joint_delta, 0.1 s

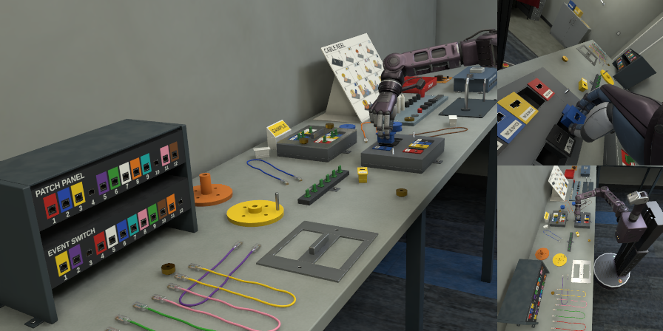R joints 88 77 -98 85 131 -72 -83, 428 -349 76, 0 5 -100, 16 99 5, 16, tips 13 25 104, 20 53 105, 5 54 104, -9 36 47, -19 35 43. Torso joints 641. Base. Camera 132 1207 529, 40 -86 -32, -91 -40 -8

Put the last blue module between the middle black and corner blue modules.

R498501500501500503495485t503521493i498489496m500490496r500500500l501500501
